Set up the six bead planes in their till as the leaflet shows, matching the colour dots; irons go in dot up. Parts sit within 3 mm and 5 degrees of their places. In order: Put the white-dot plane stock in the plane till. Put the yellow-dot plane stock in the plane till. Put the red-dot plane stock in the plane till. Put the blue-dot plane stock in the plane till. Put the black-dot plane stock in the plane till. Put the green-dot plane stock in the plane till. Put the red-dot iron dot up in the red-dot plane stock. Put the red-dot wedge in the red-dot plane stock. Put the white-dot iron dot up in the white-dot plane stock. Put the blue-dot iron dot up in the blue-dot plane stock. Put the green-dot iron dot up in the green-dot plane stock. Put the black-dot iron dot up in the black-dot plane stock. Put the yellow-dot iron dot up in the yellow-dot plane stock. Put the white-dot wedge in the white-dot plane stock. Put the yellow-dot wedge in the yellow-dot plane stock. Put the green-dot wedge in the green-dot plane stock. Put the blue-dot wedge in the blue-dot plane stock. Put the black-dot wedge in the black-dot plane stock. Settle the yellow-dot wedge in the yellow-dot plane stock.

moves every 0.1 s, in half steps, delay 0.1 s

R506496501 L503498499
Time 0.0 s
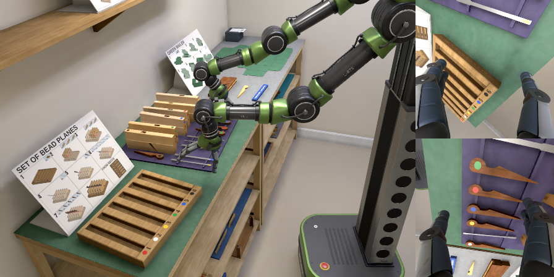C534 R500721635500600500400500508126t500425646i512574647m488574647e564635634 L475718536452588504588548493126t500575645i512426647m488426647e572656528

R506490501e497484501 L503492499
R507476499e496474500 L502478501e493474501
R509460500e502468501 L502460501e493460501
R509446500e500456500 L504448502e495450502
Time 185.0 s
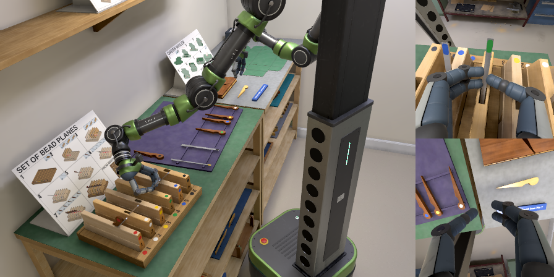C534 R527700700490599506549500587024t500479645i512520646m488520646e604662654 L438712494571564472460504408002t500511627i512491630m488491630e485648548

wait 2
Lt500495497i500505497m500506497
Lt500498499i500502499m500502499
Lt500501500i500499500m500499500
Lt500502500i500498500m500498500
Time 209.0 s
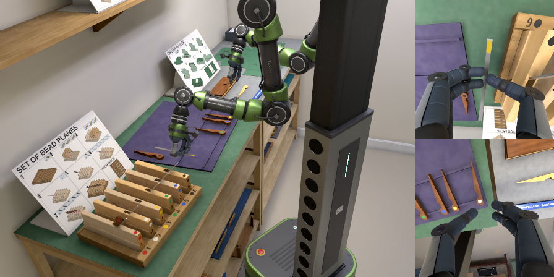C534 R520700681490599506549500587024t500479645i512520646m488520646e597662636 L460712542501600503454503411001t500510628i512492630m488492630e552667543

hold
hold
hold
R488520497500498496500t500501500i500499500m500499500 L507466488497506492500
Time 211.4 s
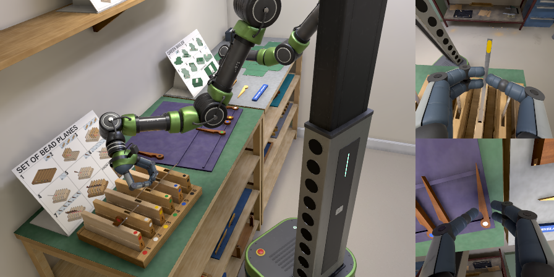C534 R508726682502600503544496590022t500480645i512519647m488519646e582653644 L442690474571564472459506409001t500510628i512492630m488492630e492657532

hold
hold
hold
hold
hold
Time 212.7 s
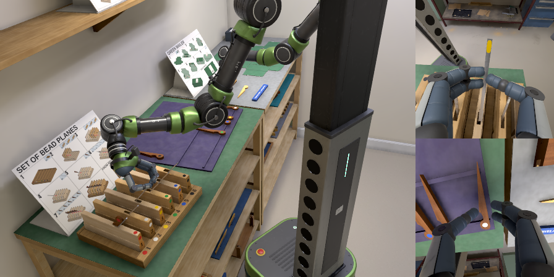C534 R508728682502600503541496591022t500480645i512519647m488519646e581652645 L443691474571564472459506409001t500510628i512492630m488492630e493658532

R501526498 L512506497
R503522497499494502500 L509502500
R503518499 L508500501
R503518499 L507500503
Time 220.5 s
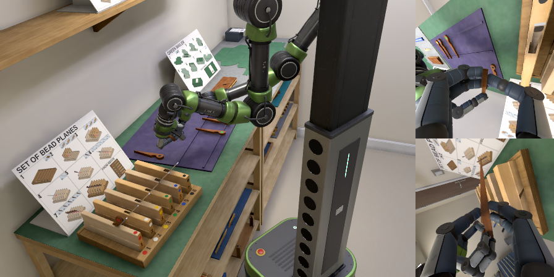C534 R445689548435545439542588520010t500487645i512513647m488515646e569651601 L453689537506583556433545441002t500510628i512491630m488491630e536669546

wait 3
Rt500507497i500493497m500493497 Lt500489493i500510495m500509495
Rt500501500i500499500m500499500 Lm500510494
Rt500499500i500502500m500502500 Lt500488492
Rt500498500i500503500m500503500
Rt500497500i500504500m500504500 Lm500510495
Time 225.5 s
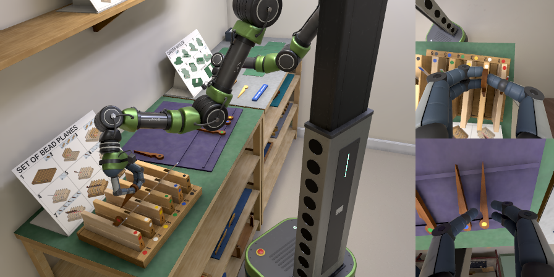C534 R499727657501600503533497594022t500480645i512519647m488519647e580655633 L431687463540591487454507411001t500510628i512491630m488491630e493656524

R503532499 L525514489
R503526499 L519512491
R503522499 L517510492500502500500
R501518498 L510506493
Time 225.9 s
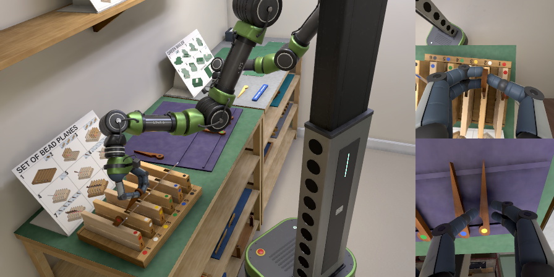C534 R499733657501600503532497595022t500480645i512519647m488519647e579654634 L435690462541590487453509412001t500510628i512491630m488491630e495657524

R503516499 L505502493
R503510499 L502500495
L503502497
L504506502
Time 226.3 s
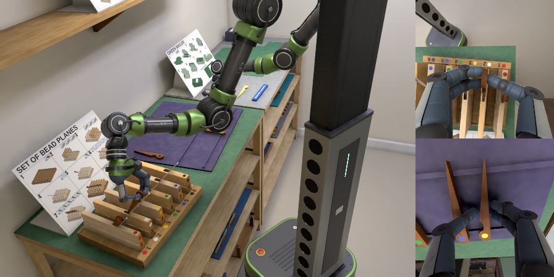C534 R499736657501600503532497595022t500480645i512519647m488519647e578654634 L435691461541590487453508412001t500510628i512491630m488491630e495657524

L503508503
hold
hold
hold
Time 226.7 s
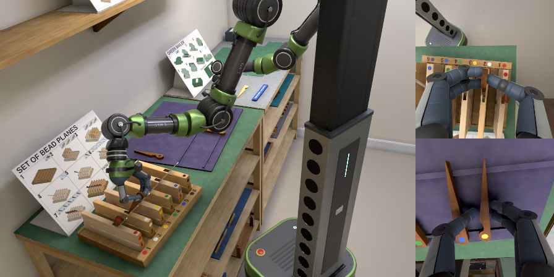C534 R499736657501600503532497595022t500480645i512519647m488519647e578654634 L435692461541590487453508412001t500510628i512491630m488491630e496658524

Rt500504500i500496500m500495500 L496510505t500491495i500509495m500509494
Rt500505500i500495500 L487522510t500493497i500507496m500507496
Rt500505500i500495500m500495500 L476536514t500495498i500506497m500506496
Rt500505500i500495500m500494500 L470544518499502502500t500496498i500505497m500505497
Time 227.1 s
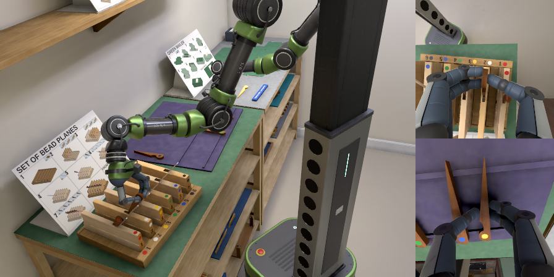C534 R499736657501600503532497595015t500483646i512515647m488515647e578654634 L433695463541590487453509412002t500510629i512491630m488491630e494657525

Rt500499500i500495500m500499500 L465550520497504503500t500497499i500504498m500504498
Rt500503499i500498499m500497499 L464552521
Rt500505498i500497498m500496498 L467546520t500497499i500503498m500503498
Ri500499499 L473538517499502502500t500497499
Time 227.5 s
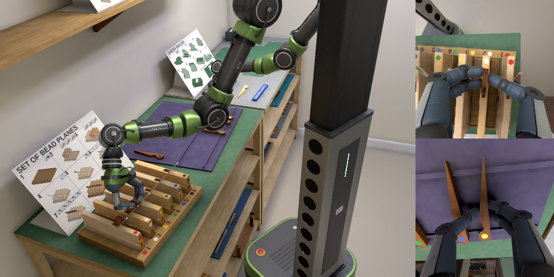C534 R499736657501600503532497595013t500484646i512514647m488514647e578654634 L426705466540590485451507413003t500511630i512491631m488491630e491656526

Rt500506498i500497499 L481528513
L487520510499502502500i500503498m500502498
Ri500496499 L493512506t500498499
L497508503m500502499
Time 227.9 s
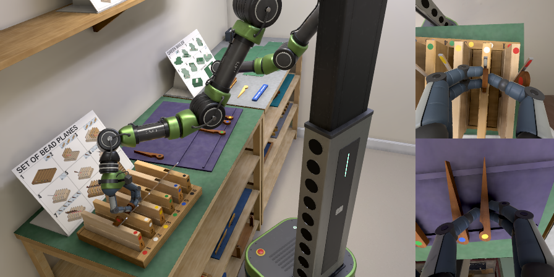C534 R499736657501600503532497595013t500484645i512514647m488514647e578654634 L423709468539590484450506413004t500511630i512490631m488491630e489655526

L497504501
L499502502i500503499
hold
hold
hold
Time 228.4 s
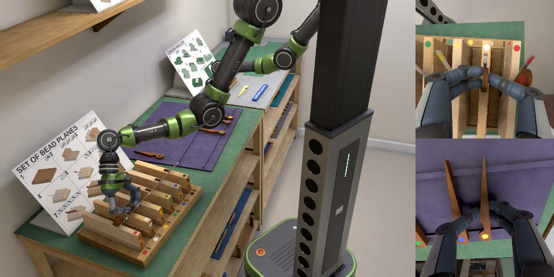C534 R499736657501600503532497595012t500484645i512514647m488514647e578654634 L422710468539591484450506413004t500512630i512490631m488491630e489655526

R503478499t500506498i500495498m500494498 L508502497t500496498
R501456498t500512496i500491497m500490497 L513504495t500493496i500506497m500505498
R498426490497502501500t500517492i500487494m500486494 L513504495t500489493i500508495m500508496
R492408474494504504500m500486494 Lt500492495i500506497m500506497
R480406447487506510500i500487495m500485494 Lt500498499i500502499m500501499
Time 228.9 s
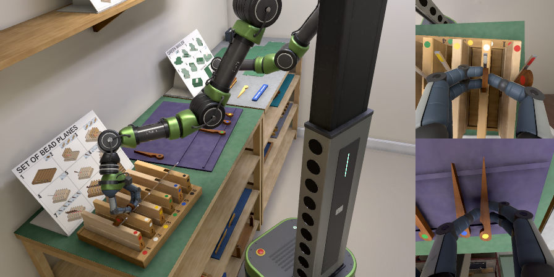C534 R498728656501600502533497594011t500486645i512513646m488514647e581656633 L423710468539591484450506414002t500510629i512491630m488492630e490655526

R467422420479510513500 Lt500502501i500499501m500499501
R456442402474512515500 Lt500503501i500497501m500497501
R450456391471514516500 Lt500504500i500496500m500496500
R447464387468516519500 Lt500503500i500496500m500496500
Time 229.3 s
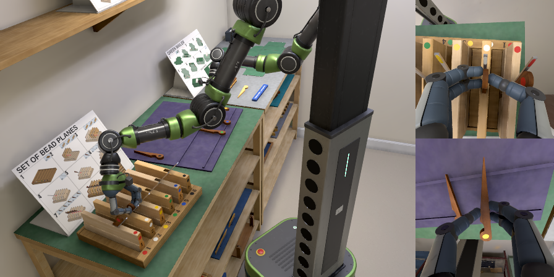C534 R493715644494600493537509592010t500486644i512513646m488514647e582657630 L423711468539591484450506413006t500513630i512489631m488490630e490655526

R447466387468516519500 L502492501
R449466388468516519500 L494468508t500502500
R449466388470514519500 L487440520504500502500t500504500i500496500m500496500
R450468386470516519500 L498426545515502506500t500505500i500495500m500494500
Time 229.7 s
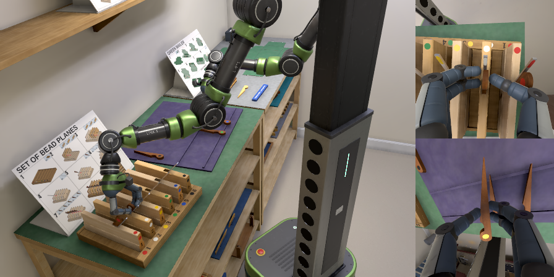C534 R481708621481595474544532584010t500486644i512513646m488514647e583659624 L423708468539591484450506413013t500516629i512486631m488486630e489655526

R450470386469516521500 L519430572526502511500
R450468386469516521500 L543444591535504515500
R450468386469516521500 L556452601538504517500
R450468386470516519500 L563458604542506519500
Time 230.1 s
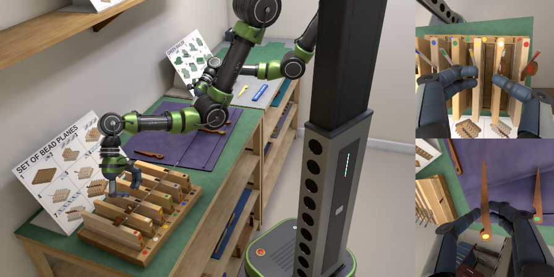C534 R472704603469587461547550573010t500486644i512513646m488514647e583659620 L424698479533594495449513415022t500520630i512481631m488481630e494658529

R450468386470516519500 L563462604542506519500
R447468387470516519500 L563464604542504519500
R445468386470516519500 L561466604542504519500
R446470384470516519500 L563466604543504517500
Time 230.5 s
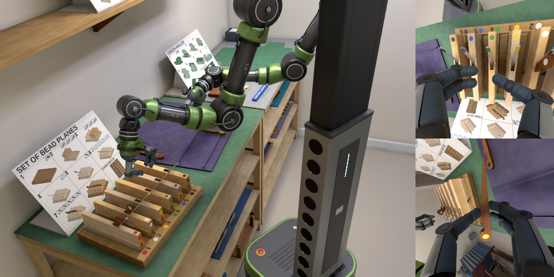C534 R461697580454572448546569556010t500486644i512513646m488514647e580658613 L436690501520596520443528423023t500521630i512481631m488481630e510665535

R448470385470516519500 L563464604543504517500
R451470389470516519500 L563464604543504517500
R454472397472516518500 L560468601542504519500
R462476413478514516500t500515494m500484493 L553480589535504515500
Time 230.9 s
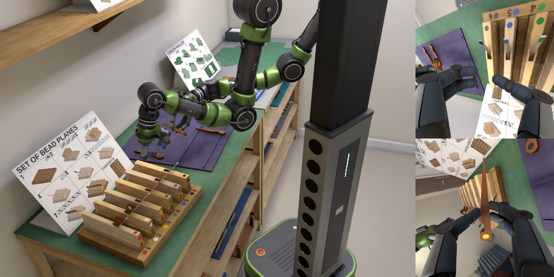C534 R452692562443558442542581539010t500486644i512513646m488514647e576656608 L445685517512591540438538432023t500521630i512481631m488481630e519667538

R470482434484510512500 L541496575527504512500
R484490462490506507500 L527514558517502505500
L517528545512502503500
L511534535
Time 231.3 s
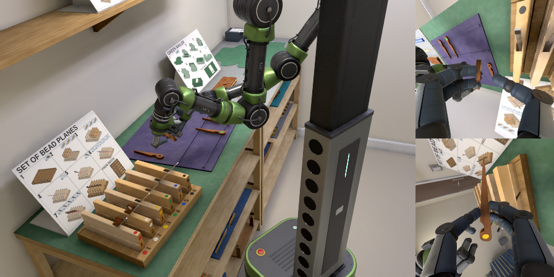C534 R445688548435546440538589527010t500486645i512513646m488514647e569651602 L453684533506583555433544441023t500521630i512481631m488481630e532669544

R504498500499500502500 L507536529
L505524518
hold
hold
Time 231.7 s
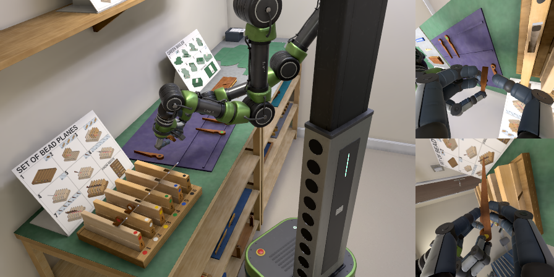C534 R445688548435545439538589526010t500486645i512513646m488514647e569651601 L453689538507582557432545442023t500521630i512481631m488481630e536669546

Lt500496500i500504500m500504500
Lt500495500i500505500m500505500
Lt500495500i500505500
Lt500495500i500505500m500505500
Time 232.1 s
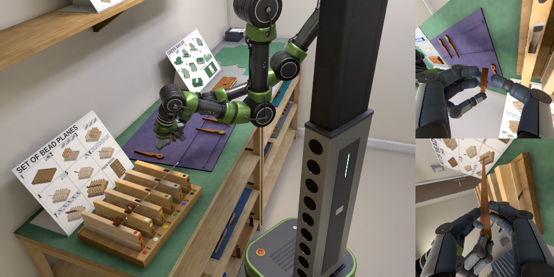C534 R445688548435545439537589526010t500486645i512513646m488514647e569651601 L453689537506582557432545442016t500517630i512484631m488484630e536669546

Lt500495500i500505500m500505500
Lt500495500i500505500m500505500
Lt500495500i500505500m500505500
R503498499 Lt500498499i500501499m500501499
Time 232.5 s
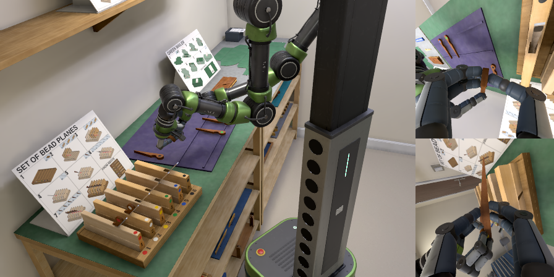C534 R445688548435545439537589526010t500486645i512513646m488514647e569651601 L453689537506582557432545442006t500512630i512489631m488488631e536669546

Lt500495496i500504497m500504497
Lt500491493i500507495m500507496
Lt500490492i500508495m500508495
Lt500490494i500508496m500508496
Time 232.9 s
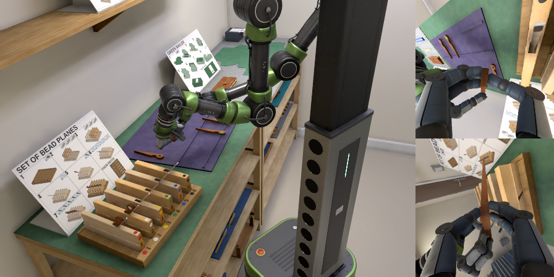C534 R445688548435545439537589526010t500486645i512513646m488513647e569651601 L453689537506582557432545442004t500511629i512489630m488489630e536669546

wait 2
Rt500508497i500493497m500492497 Lt500489493i500510495m500509495
Rt500499500i500499500m500499500
Rt500499500i500502500m500501500
Rt500498500i500503500m500503500
Rt500497500i500504500m500504500
Rt500495500i500505500m500505500
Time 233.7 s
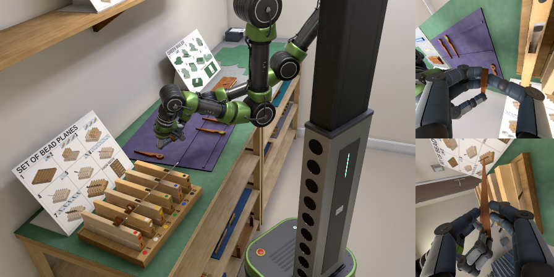C534 R445688548435545439537589526015t500484645i512515647m488515647e569651601 L453689537506582557432545442003t500510628i512490630m488490630e536669546

hold
Rt500498500
hold
hold
hold
